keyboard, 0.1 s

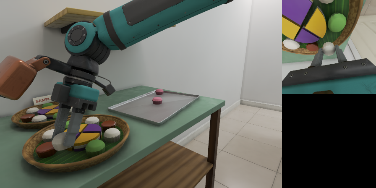R -182 178 320, -26 90 -35, 81 0 -59, 39. Camera 241, -1 25 97, 100 4 0

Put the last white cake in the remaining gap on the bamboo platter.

> f2 x1
